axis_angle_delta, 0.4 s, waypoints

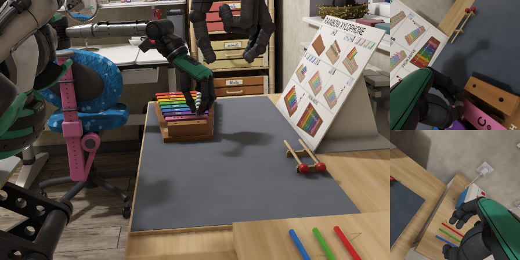R 505 -261 299, 0 0 -100, 100 0 0, 36, tips 15 21 124, 24 73 125, 6 72 125, -10 40 66, -21 39 60. L 478 315 73, 0 -1 -100, -86 51 0, 6, tips 15 -37 124, 23 -58 125, 6 -58 125, -10 -43 56, -22 -42 51. Camera 434 -939 403, 3 96 -29, 100 -4 -5

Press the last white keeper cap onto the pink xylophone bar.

right thumb: 0.0 0.1 0.0; index: 0.0 -0.1 0.0; middle: 0.0 0.0 0.0; ring: 0.0 0.0 0.0; little: 0.0 0.0 0.0
left position: 0.0 0.0 -0.6; rotation: 0.02 -0.94 0.34 0.1; gripper: 0.0; thumb: 0.3 -2.2 -1.0; index: -0.1 0.9 -0.3; middle: 0.0 1.1 -0.5; ring: 0.0 0.0 0.0; little: 0.0 0.0 0.0
